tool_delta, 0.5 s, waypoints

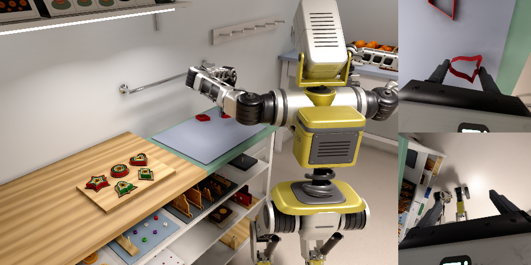R 594 521 1258, 0 100 0, 100 0 3, 110. L 124 650 1443, -1 100 1, 85 0 53, 68. Base. Camera 722, -1 47 88, 100 3 0

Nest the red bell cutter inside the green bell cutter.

R500500500500500500500 L432309499500499543494 B500500500
